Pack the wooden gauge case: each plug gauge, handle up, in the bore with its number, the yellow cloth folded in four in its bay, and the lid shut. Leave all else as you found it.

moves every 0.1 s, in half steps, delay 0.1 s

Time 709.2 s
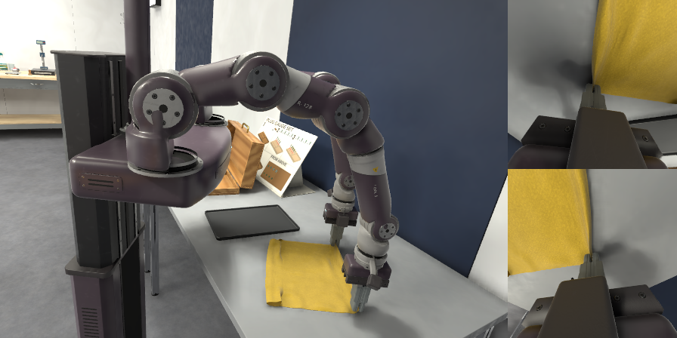C519 R577636402500600500600500496003e542518397 L580636471500600500400500505003e550515473

hold
hold
R498474499 L498472499
R498446499 L499444497
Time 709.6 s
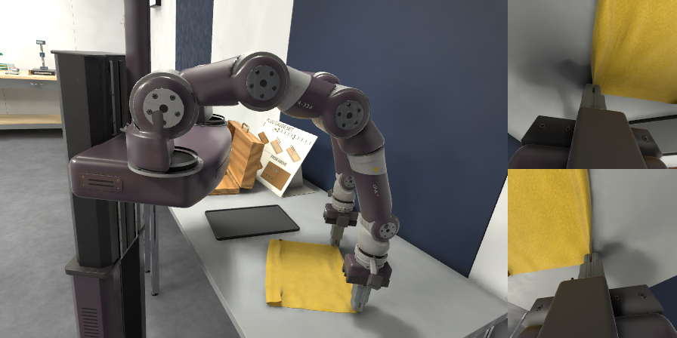C519 R577636403500600500600500496003e542518397 L580636471500600500400500505003e550515473

R501418498 L501416496
R501400498 L502398494
R503388497 L503386491
R506384496 L504384489
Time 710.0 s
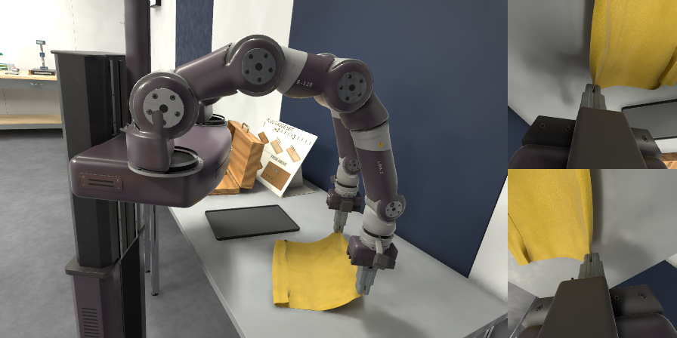C519 R578620402500600500600500496003e540504396 L581620471501600500400501505003e548501473

R507382492 L509382488
R508382490 L510382489
R510384491 L509384486
R510384491 L510384484
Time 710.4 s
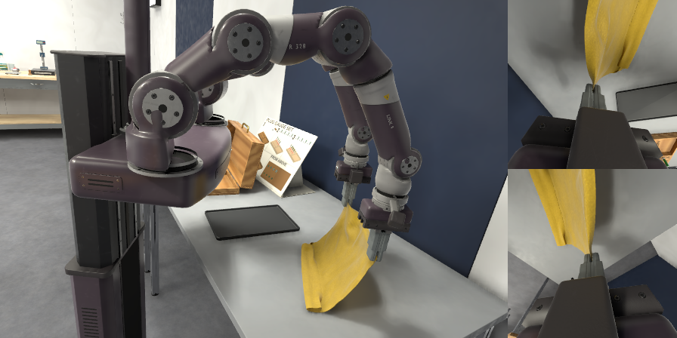C519 R580596401501600500600499496003e534486395 L583596468501600500400501505003e540482472

R510388489 L512390483
R511400487 L514398484
R510420489 L511420487
R507444492500502500500 L507442492
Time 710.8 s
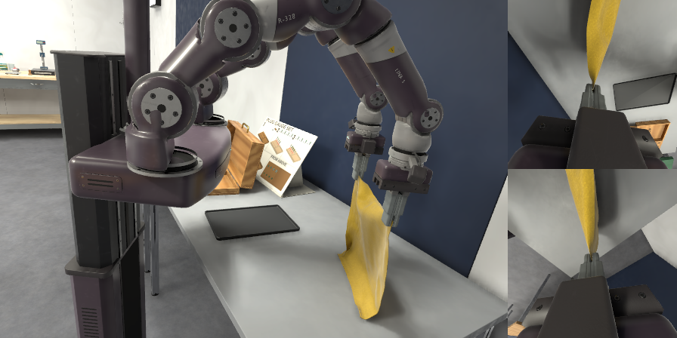C519 R582573399500600500600500496003e527473392 L585573465501600500400501505003e532470471

R503470497 L504470495
hold
hold
hold
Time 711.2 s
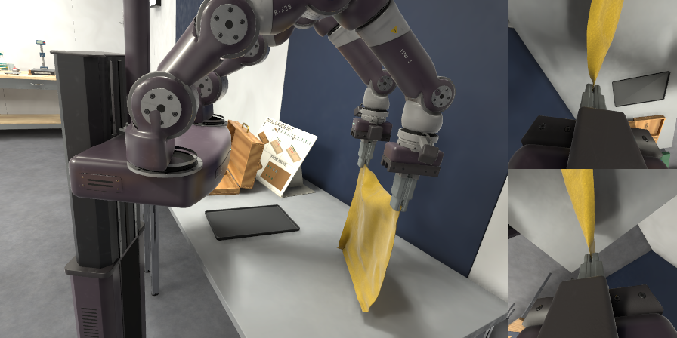C519 R583566398500600500600500495003e525470391 L587566464500600500400500505003e530467471

hold
hold
hold
hold
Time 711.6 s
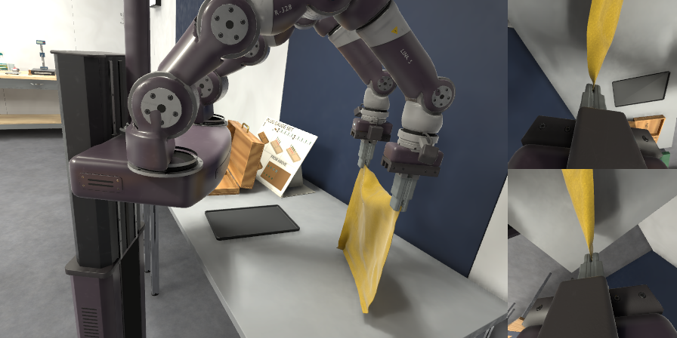C519 R583566398500600500600500495003e525470391 L587566464500600500400500505003e530467471

hold
hold
hold
hold
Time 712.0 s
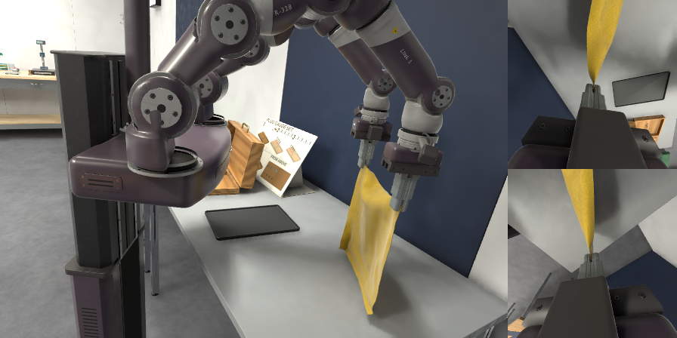C519 R583566398500600500600500495003e525470391 L587566464500600500400500505003e530467471

hold
hold
hold
hold
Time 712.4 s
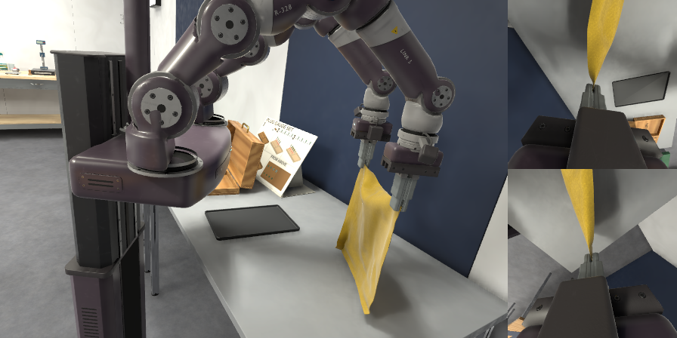C519 R583566398500600500600500495003e525470391 L587566464500600500400500505003e530467471

hold
hold
hold
hold
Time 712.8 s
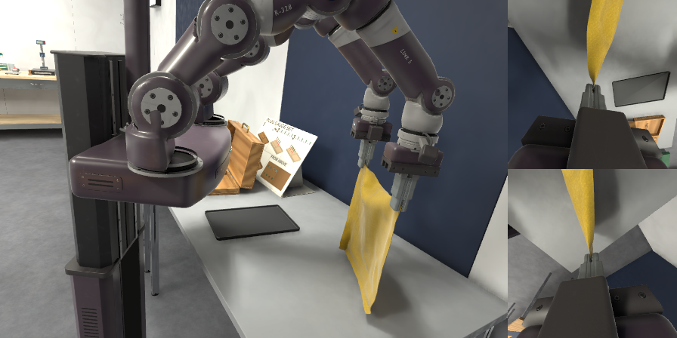C519 R583566398500600500600500495003e525470391 L587566464500600500400500505003e530467471

R464512500 L463512503
R427530501 L426530505
R392542503 L391544507
R371552504 L373552509
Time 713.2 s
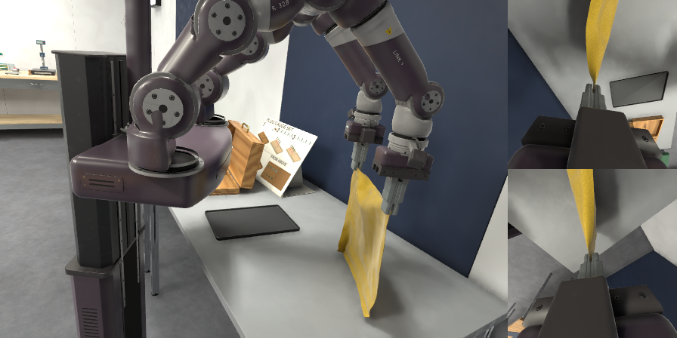C519 R577569398500600500600500495003e522467392 L580569464500600500400500505003e528465471

R365558504 L367558509
R371564504 L372564507
R390572505499500502500 L387572506
R407578504 L405578504
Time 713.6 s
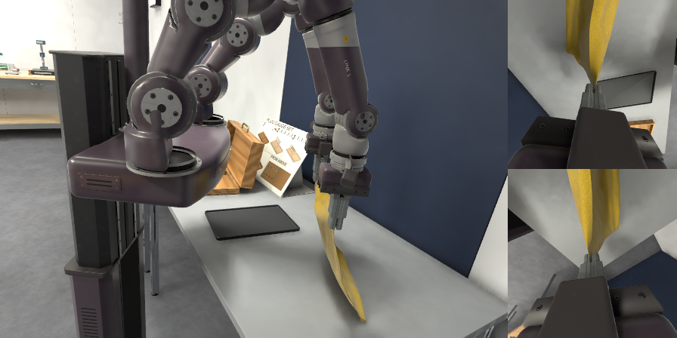C519 R550582399501600500600499495003e515464393 L553582466501600500400501505003e523461471

R420584503 L420584503
R429590502e516532510 L428590504e560574481
R434594501 L435592504
R440592502 L441590504
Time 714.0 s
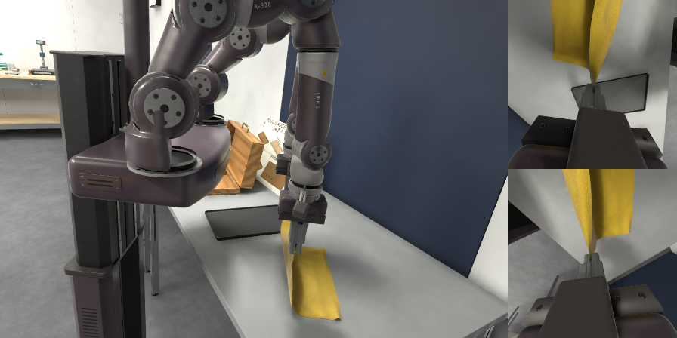C519 R532600400500600500600500495003e519474397 L536600467500600500400500505003e532473467

R474580501 L476580502
R515564499e550564508 L515564499e522546497
R546548497e536534500 L546548497e523546502
R556538497e531540490 L556538497
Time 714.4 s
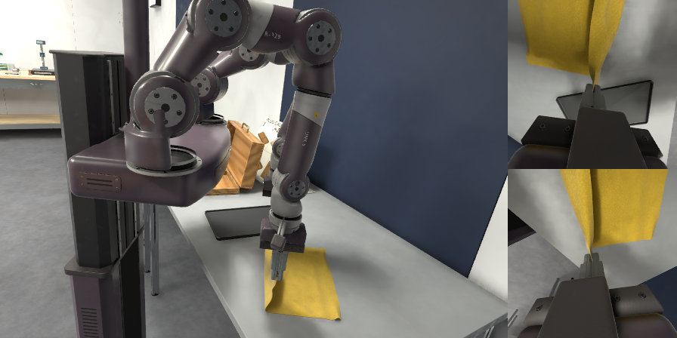C519 R527617400500600500600500495003e527490400 L530617467500600500400500505003e540491465

R554530498e531534490 L555532496
R543528499 L544526497
R524514498 L524514498
hold
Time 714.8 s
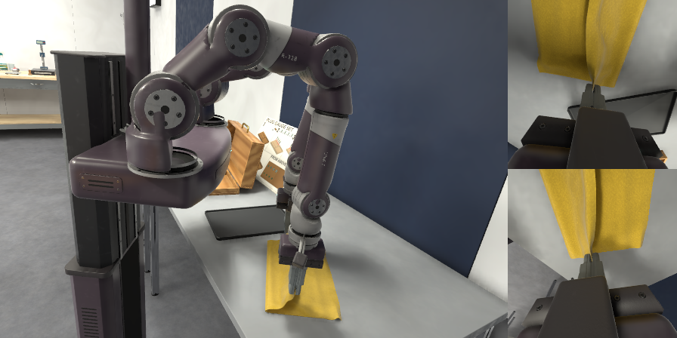C519 R538625400499600500600501495003e533498399 L542625466500600500400500505003e544498466

R498498499
hold
L500498500
hold
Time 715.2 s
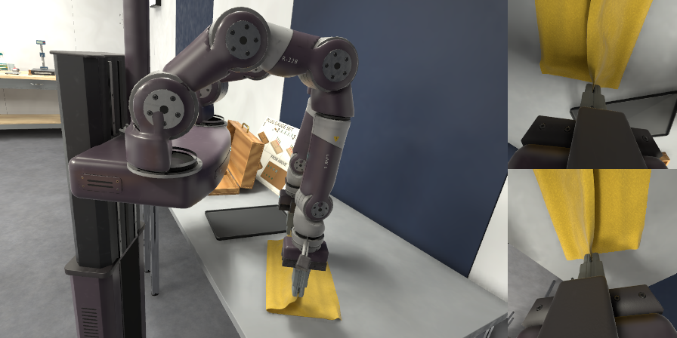C519 R539626400500600500600500495003e533499398 L543626466500600500400500505003e544498466

hold
hold
hold
R518502498 L518502498
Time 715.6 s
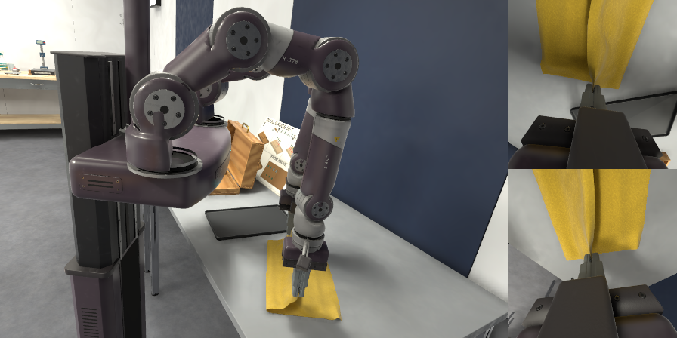C519 R540626400500600500600500495003e533499398 L543626466500600500400500505003e544498466

R539504497 L539506497
R553506496 L553506496
R556508497 L555508495
R556508497 L555508495
